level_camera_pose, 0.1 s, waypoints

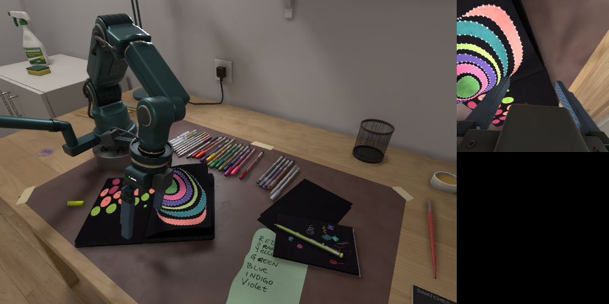R -177 391 356, -28 96 -1, -40 -12 -91, 80. Camera 434, -1 56 83, 100 2 0
R456598339472596499460488409080

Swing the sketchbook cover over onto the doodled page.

R454598339497600502458501409080
